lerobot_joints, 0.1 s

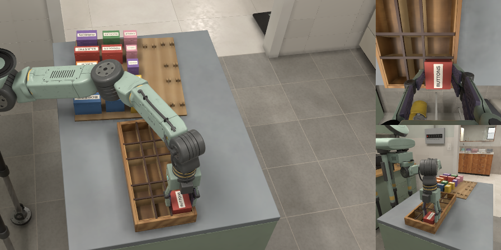R joints 14 106 90 56 -104 -99 20, 701 -441 948, 0 0 -100, 100 -1 0, 58. Torso joints 607. Base. Camera 462 -1129 2136, 21 61 -76, 97 -23 8
{"j1.pos": 13.9, "j2.pos": 106.5, "j3.pos": 90.0, "j4.pos": 55.7, "j5.pos": -103.9, "j6.pos": -99.1, "j7.pos": 19.5, "grip.pos": 48, "t1.pos": 607.4, "forward.pos": 0.0, "left.pos": 0.0, "turn_left.pos": 0.0}

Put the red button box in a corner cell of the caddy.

{"j1.pos": 14.0, "j2.pos": 106.5, "j3.pos": 89.9, "j4.pos": 55.6, "j5.pos": -103.9, "j6.pos": -99.1, "j7.pos": 19.6, "grip.pos": 57, "t1.pos": 607.5, "forward.pos": 0.0, "left.pos": 0.1, "turn_left.pos": 0.0}
